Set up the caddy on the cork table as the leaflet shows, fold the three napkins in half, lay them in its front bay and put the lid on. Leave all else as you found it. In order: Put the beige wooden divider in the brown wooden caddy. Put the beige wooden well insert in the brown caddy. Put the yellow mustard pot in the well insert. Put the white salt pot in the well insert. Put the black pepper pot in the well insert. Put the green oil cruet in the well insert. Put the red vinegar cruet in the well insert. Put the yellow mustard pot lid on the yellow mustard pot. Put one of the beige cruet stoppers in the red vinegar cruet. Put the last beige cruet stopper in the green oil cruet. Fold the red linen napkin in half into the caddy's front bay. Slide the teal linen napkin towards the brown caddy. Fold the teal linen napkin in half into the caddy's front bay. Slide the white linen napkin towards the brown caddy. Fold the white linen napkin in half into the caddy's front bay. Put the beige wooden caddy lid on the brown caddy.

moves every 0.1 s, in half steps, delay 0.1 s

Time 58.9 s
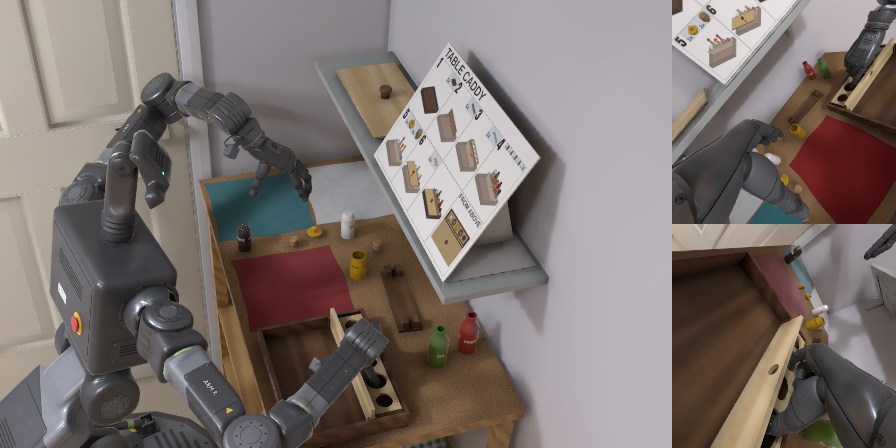C541 R521860556531594510472499596057t515498625i515596626m506543574r490540566l479539559e467817470 L471809637500600500400500510096t515512623i521394624m504394625r487393622l472396602e401787698

R497470502
R497450507t500504500i500496500
R497438514t500504500i500496500
R497434525t500499500i500501500
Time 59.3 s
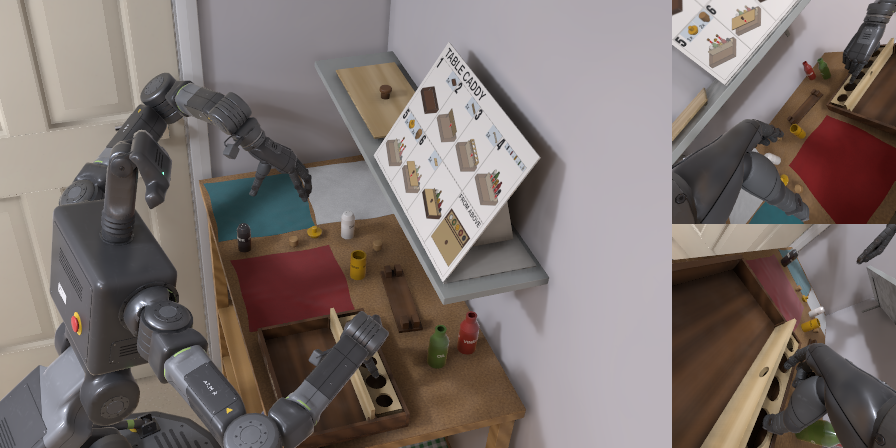C541 R521852557531594510472499596049t515503625i515590626m506543574r490540566l478539560e468817471 L471809637500600500400500510096t515512623i521394624m504394625r487393622l472396602e401787698

R495440538t500504500i500496500
R495456553t499500500i500501500
R492474564499500498500
R490488572501500497500t500499500
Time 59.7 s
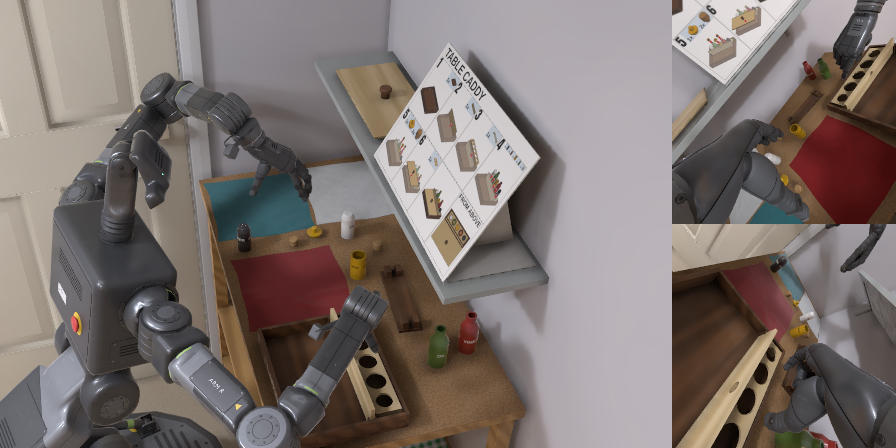C541 R520844567531594510472499596048t515504625i515590626m506543574r490540566l478539560e476818477 L471809637500600500400500510096t515512623i521394624m504394625r487393622l472396602e401787698

R488494576
R488496576502500496500
R490496575
R490496575500500496500e541498550
